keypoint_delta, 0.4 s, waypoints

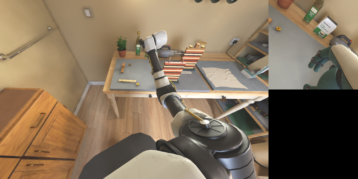R 132 403 640, 0 100 1, 2 -1 100, 34, tips 15 22 124, 24 72 125, 6 72 125, -10 40 66, -21 39 59. Base. Head -29 49. Camera 666, 1 78 63, 100 -2 0

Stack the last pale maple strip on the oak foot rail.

R376590491500500503501500494t500500500i500500500m500500500r500500499l500500500 B500500500
